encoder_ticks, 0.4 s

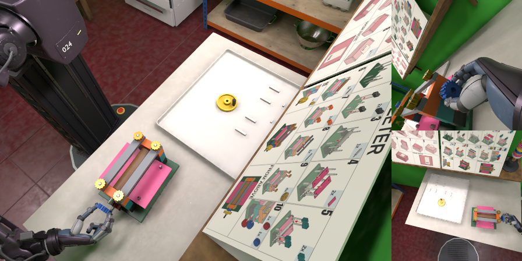R joints 13 81 -57 70 24 64 142, 405 -392 88, 18 98 -1, 97 -18 -17, 30, tips 13 17 104, 20 59 106, 4 59 105, -8 36 47, -18 35 42. Torso joints 613. Base. Camera 717 -426 802, -22 43 -88, 92 38 -4
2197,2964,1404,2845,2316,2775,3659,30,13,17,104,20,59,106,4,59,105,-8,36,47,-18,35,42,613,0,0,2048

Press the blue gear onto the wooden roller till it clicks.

2194,2968,1408,2893,2330,2738,3643,14,15,47,94,18,43,101,4,45,99,-9,36,47,-18,35,43,613,0,0,2048
